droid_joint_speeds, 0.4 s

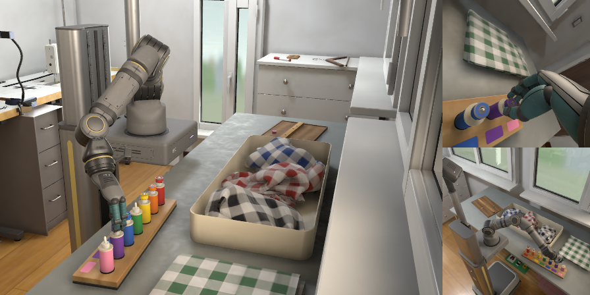R joints 54 56 -37 76 83 44 -84, 257 -552 101, 4 -3 -100, 72 -69 5, 15, tips 12 22 105, 20 49 106, 5 51 105. Torso joints 553. Base. Camera 724 -1328 580, -27 91 -32, 95 30 2

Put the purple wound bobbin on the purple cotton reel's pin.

[0.00, 0.00, 0.00, 0.00, 0.00, 0.00, 0.00, 0.65, -0.001, -0.018, 0.000, -0.002, 0.027, 0.000, 0.000, 0.020, 0.000, 0.000, 0.000, 0.000, 0.000]
